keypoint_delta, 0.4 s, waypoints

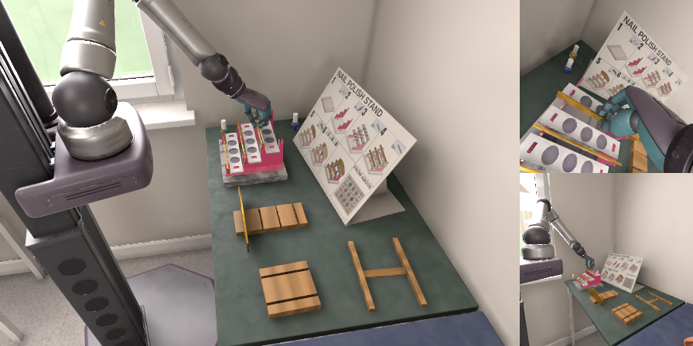R -24 631 943, 1 100 0, 99 -1 13, 1, tips 15 38 125, 24 54 125, 7 55 125, -10 41 60, -22 40 55. Base. Camera 1544, -2 67 75, 100 3 0

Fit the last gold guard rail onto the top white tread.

R503505500505500500496500499t501504499i499498499m500498499r500499500l500500500 B500500500
